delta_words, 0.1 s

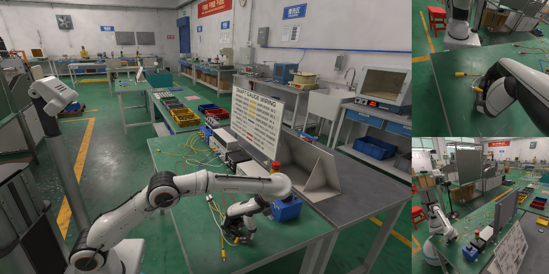R 126 734 579, -5 96 -29, -88 9 46, 0, tips 24 50 155, 26 80 157, 9 62 105, -14 57 93, -30 56 84. Base. Camera 1554, 0 42 91, 100 0 0

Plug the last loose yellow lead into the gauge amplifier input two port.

R down 1 close 1t501505498i501495497m500500498r500501499l500500498
